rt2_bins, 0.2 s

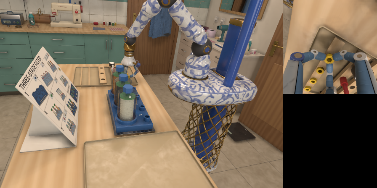R 428 -188 32, 0 0 -100, 100 -5 0, 20, tips 0 -20 132, 15 8 132, -15 8 132. Base. Camera 694 920 552, -28 -83 -49, -96 27 9

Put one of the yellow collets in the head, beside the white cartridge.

0 127 131 142 128 128 128 246 128 128 128 128 128 128 128 128 128 128 128 128
